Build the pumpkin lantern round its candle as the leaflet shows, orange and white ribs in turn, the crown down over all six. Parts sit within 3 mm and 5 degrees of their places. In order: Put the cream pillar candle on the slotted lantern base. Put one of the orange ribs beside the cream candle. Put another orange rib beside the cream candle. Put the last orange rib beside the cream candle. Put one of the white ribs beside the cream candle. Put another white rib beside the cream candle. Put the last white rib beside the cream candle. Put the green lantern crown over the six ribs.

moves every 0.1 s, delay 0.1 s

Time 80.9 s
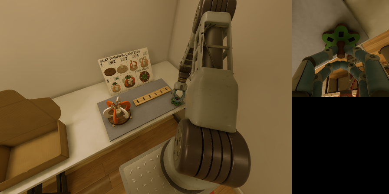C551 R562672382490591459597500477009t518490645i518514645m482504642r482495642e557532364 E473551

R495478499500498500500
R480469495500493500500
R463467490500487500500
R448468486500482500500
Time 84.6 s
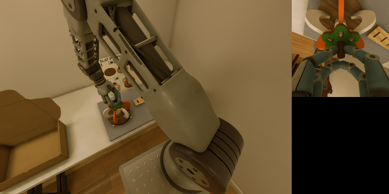C551 R455641353537591479549500587009t518490645i518514645m482504642r482495642e473509326 E473551

hold
R500500500
hold
hold
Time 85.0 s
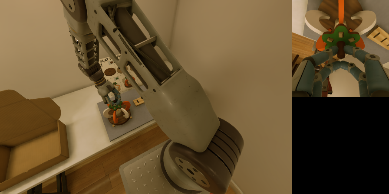C551 R455641353537591480549500587008t518490645i518514645m482504642r482495642e473508326 E473551

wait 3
R500500500t500516492i500475488m500480489r500520489
R500499500t499500500i500499500m500499500r500501500
Rt500499500i500500501m500501500r500499500
Ri500501500
Rt500500499m500500499r500500499
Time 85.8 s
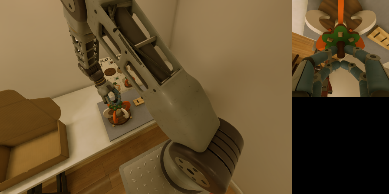C551 R455641353537591480549500587013t518487646i518516646m482506643r482493643e473508326 E473551

Rt500500499i500500499
R500499500t500496499i500504499m500504500r500496500
R500497500t500490501i500510500m500513502r500488502
R500493500t500486501i500513501m500517503r500483503
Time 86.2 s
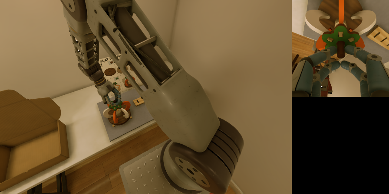C551 R455641353537591480549500587018t518485645i518518645m482509643r482491643e473508326 E473551

R499488500t500487501i500513501m500519503r500482503
R497479501t500490501i500510501m500515502r500485502
R496470502m500510501
R496464503i500502500r500495500
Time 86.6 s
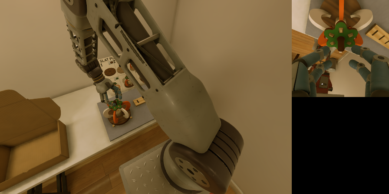C551 R454632354537591480549500587049t518468647i518533647m482530647r482470647e476503323 E473551

R496464503
R496469502
R497476501m500501500r500499500
R498484501
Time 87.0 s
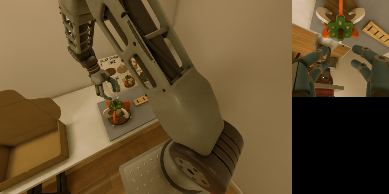C551 R453621354537591480549500587050t518468647i518533647m482532647r482468646e479498320 E473551

R499490501
hold
hold
hold
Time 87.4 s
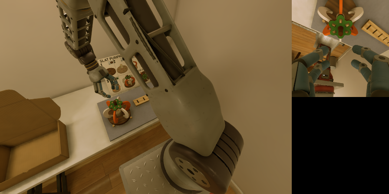C551 R453617355537591480549500587050t518468647i518533647m482533647r482467646e480496319 E473551

hold
hold
hold
hold
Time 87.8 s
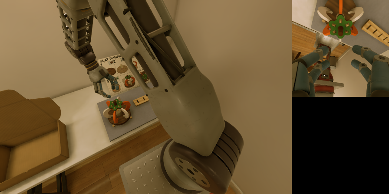C551 R453617355537591480549500587050t518468647i518533647m482533647r482467646e480496319 E473551

hold
hold
hold
hold
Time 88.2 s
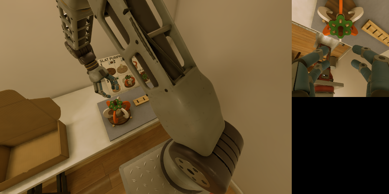C551 R453617355537591480549500587050t518468647i518533647m482533647r482467646e480496319 E473551

done
